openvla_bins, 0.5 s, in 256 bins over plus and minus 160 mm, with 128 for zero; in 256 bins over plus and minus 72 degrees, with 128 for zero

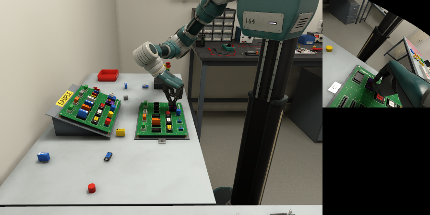R 47 -23 974, 0 90 43, 100 1 -2, 0, tips 11 40 123, 17 50 124, 6 44 67, -10 41 59, -22 41 52. Base. Camera 456, 1 -90 -44

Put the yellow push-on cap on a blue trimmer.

139 94 179 128 156 141 45 128 118 129 127 139 129 128 127 131 128 128 130 128 127 131 128 128 128
